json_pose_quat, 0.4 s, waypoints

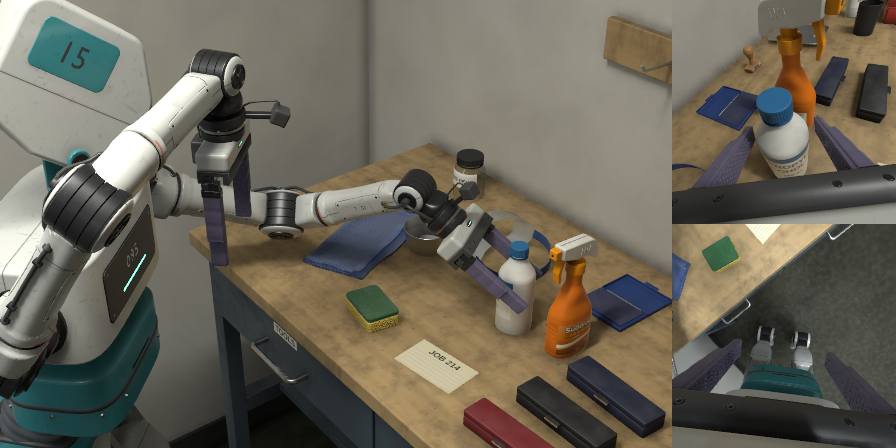R 304 25 1184, 0 0 -100, 0 -100 0, 128. L 756 246 966, 78 -20 -59, -24 -97 0, 92. Camera 692 -1199 1981, -16 84 -53, 99 17 -2
{"right": {"position": [0.304, 0.025, 1.184], "rotation": [0.000, -1.000, 0.000, 0.000], "gripper": 0.128}, "left": {"position": [0.756, 0.246, 0.966], "rotation": [0.058, 0.885, -0.109, 0.449], "gripper": 0.092}}

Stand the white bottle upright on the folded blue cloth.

{"left": {"position": [0.756, 0.247, 0.953], "rotation": [0.057, 0.885, -0.108, 0.449], "gripper": 0.055}}
